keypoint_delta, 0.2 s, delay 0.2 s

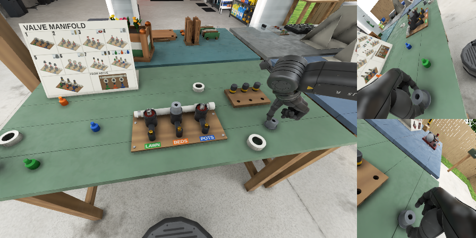R 378 384 355, 0 100 0, 99 0 17, 29, tips 15 17 124, 16 77 126, 6 44 74, -10 40 66, -22 39 60. L -570 394 168, 0 100 0, -79 0 -61, 15, tips 15 -25 124, 16 -68 125, 7 -43 69, -10 -40 62, -21 -40 56. Base. Head -6 41. Camera 441, 1 75 66, 100 -1 0

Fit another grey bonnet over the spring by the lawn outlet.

R500500500496500499505500501t500499500i500500500m500500499r500500500l500500499 L581459533510499510490499489t502484496i502516495m500500496r500500497l500499497 B500500500
